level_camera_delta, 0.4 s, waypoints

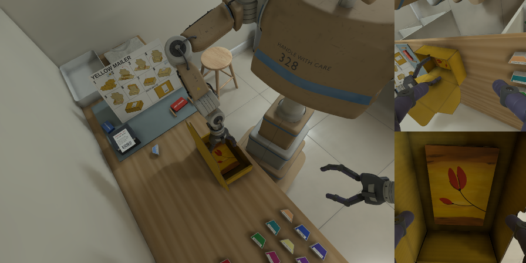R 19 864 356, 12 97 -23, 87 1 50, 114, tips 0 -66 146, 0 65 147. L 362 719 165, -62 70 35, 19 57 -80, 80, tips 0 49 147, 0 -48 147. Base. Camera 950, -10 88 47, 99 11 0

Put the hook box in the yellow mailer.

R500486500500500500499t500500500i500500500 L500500500500500500501t500500500i500500500 B500500500
